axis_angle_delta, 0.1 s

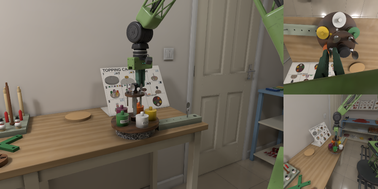R 719 23 204, 0 0 -100, 13 99 0, 13. Base. Camera 154 669 376, 64 -74 -23, -76 -65 0

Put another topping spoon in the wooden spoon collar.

position: 0.0 0.0 0.4; rotation: 0.17 -0.98 -0.04 0.1; gripper: 1.3
base: 0.0 0.0 0.0
